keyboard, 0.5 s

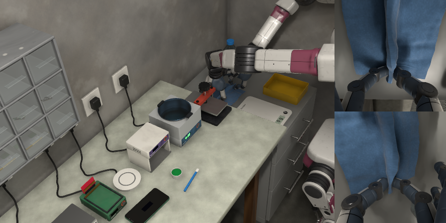R 206 1191 1558, -31 91 27, -69 -41 60, 0, tips 0 -11 145, 23 77 145, 0 6 147, -23 77 145. L 113 1197 1454, 0 100 0, 77 0 -64, 0, tips 0 9 145, 23 -97 134, 0 -7 147, -23 -97 134. Camera 1216, -6 65 76, 100 9 0

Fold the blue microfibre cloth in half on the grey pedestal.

R> a5 r9 w5 q1 L> a6 r11 w5 i1 q1 j1 index 0 6 4 ring 0 6 4
